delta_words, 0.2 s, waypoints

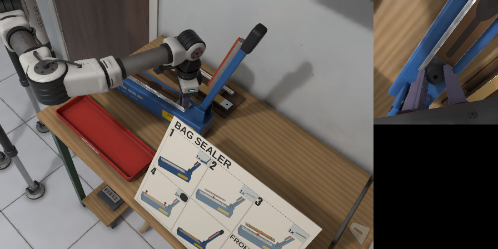R 66 813 692, 1 100 0, -24 0 97, 24. Base. Camera 1725, 7 81 59, 100 -9 0

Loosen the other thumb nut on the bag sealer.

R right 0 ccw 19 close 24 B500500500
